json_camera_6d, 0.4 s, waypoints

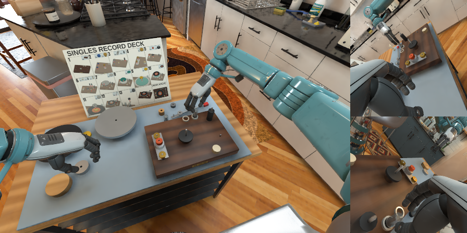R 87 -40 631, -8 66 75, -80 41 -44, 31, tips 15 25 124, 24 70 125, 7 72 125. L -241 122 410, -1 66 75, -73 51 -45, 34, tips 15 -22 124, 24 -71 125, 6 -71 125. Base. Head -18 49. Camera 561, 0 -66 -75
{"right": {"position": [0.087, -0.040, 0.631], "rotation": [0.596, 0.635, -0.492, -0.799, 0.409, -0.440], "gripper": 0.031, "thumb": [0.015, 0.025, 0.124], "index": [0.024, 0.070, 0.125], "middle": [0.007, 0.072, 0.125]}, "left": {"position": [-0.241, 0.122, 0.410], "rotation": [0.679, 0.556, -0.479, -0.734, 0.509, -0.449], "gripper": 0.034, "thumb": [0.015, -0.022, 0.124], "index": [0.024, -0.071, 0.125], "middle": [0.006, -0.071, 0.125]}, "base": [0.000, 0.000, 0.000], "head": [-0.310, 0.848]}

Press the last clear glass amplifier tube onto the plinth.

{"right": {"position": [0.035, -0.047, 0.625], "rotation": [0.418, 0.698, -0.582, -0.907, 0.290, -0.304], "gripper": 0.033, "thumb": [0.015, 0.023, 0.124], "index": [0.024, 0.070, 0.124], "middle": [0.007, 0.071, 0.125]}, "left": {"position": [-0.241, 0.122, 0.410], "rotation": [0.679, 0.556, -0.479, -0.734, 0.509, -0.449], "gripper": 0.034, "thumb": [0.015, -0.022, 0.124], "index": [0.024, -0.072, 0.125], "middle": [0.006, -0.071, 0.125]}, "base": [0.000, 0.000, 0.000], "head": [-0.309, 0.848]}
